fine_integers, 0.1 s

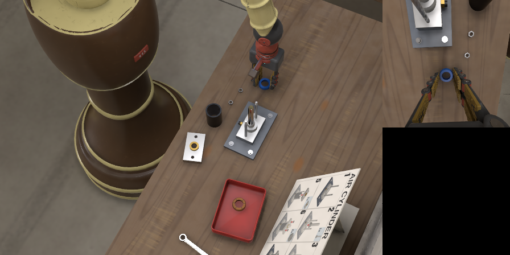R 528 205 23, 0 0 -100, -98 -22 0, 37. Camera 1104 -602 1767, -34 28 -90, 75 66 -8
52761,20538,2287,24500,-19627,30,3733

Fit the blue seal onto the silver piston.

52827,20574,4287,24502,-19629,34,3451
